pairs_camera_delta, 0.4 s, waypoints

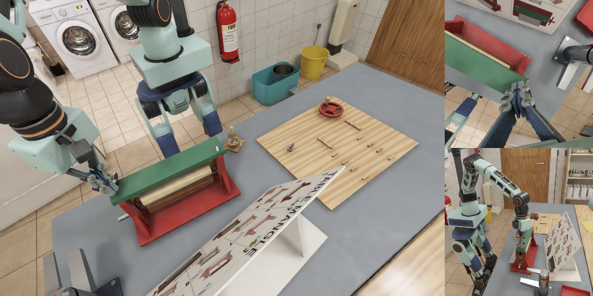R -245 84 463, 11 65 75, -30 75 -60, 0. Base. Camera 1407, -11 -65 -75

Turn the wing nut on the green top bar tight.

position x=-35 y=-14 z=+17 rotation rx=-1.2 ry=-5.0 rz=-5.4 | base forward=+0 left=+0 turn_left=+0.0
